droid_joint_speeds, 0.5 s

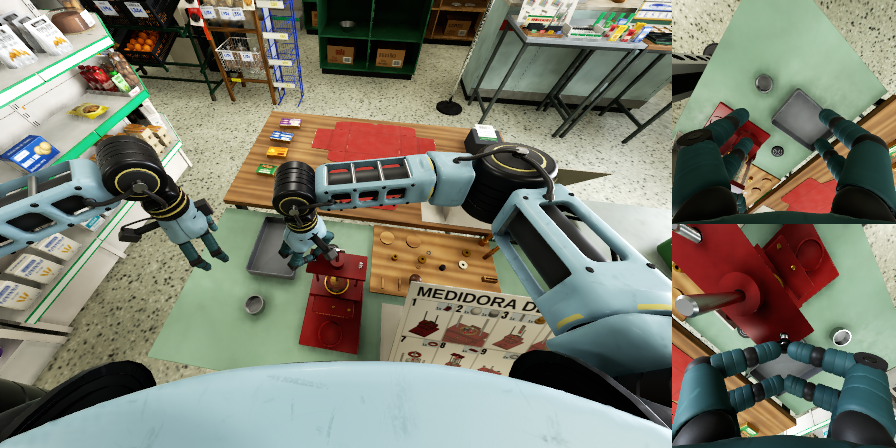R joints 82 8 -94 100 -99 86 140, 361 59 244, 0 0 -100, -67 75 0, 5, tips 19 -10 110, 19 11 109, -19 6 108, -19 -7 108. L joints 77 78 -79 132 -93 91 84, 359 270 296, 0 0 -100, 87 50 0, 72, tips 19 44 131, 19 -44 131, -19 -44 131, -19 44 131. Torso joints 802. Base. Camera 124 0 729, 55 -1 -84, -2 -100 0

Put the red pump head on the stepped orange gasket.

[0.00, 0.00, 0.00, 0.00, 0.00, 0.00, 0.00, 1.00, 0.000, 0.000, 0.000, 0.000, 0.002, -0.001, 0.000, 0.000, 0.000, 0.000, 0.000, 0.000, 0.00, 0.00, 0.00, 0.00, 0.00, 0.00, 0.00, 0.36, 0.000, 0.000, 0.000, 0.000, 0.000, 0.000, 0.000, 0.000, 0.000, 0.000, 0.000, 0.000, 0.000, 0.000, 0.000, 0.000]
